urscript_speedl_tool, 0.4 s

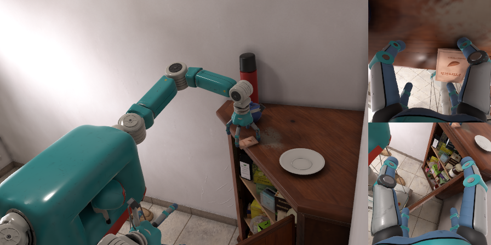R -168 649 594, 27 57 78, 75 38 -54, 126, tips 0 -73 123, 72 0 123, 0 72 123, -72 0 123. L 120 755 1143, -3 99 13, 87 8 -48, 113, tips 0 66 123, 60 0 124, 0 -61 124, -60 0 123. Camera 1153, -8 50 86, 99 16 0

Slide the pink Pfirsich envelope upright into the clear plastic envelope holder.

speedl(in_tool([0.000, 0.000, 0.000, 0.00, 0.00, 0.00]), a=5) # right
rq_move(0) # right
set_thumb([0.000, 0.000, 0.000]) # right
set_index([0.000, 0.000, 0.000]) # right
set_middle([0.000, 0.000, 0.000]) # right
set_ring([0.000, 0.000, 0.000]) # right
speedl(in_tool([-0.004, 0.000, -0.029, -0.05, 0.07, 0.12]), a=5) # left
rq_move(28) # left
set_thumb([0.000, -0.005, 0.000]) # left
set_index([0.000, 0.000, 0.000]) # left
set_middle([0.000, 0.000, 0.000]) # left
set_ring([-0.005, 0.000, 0.000]) # left
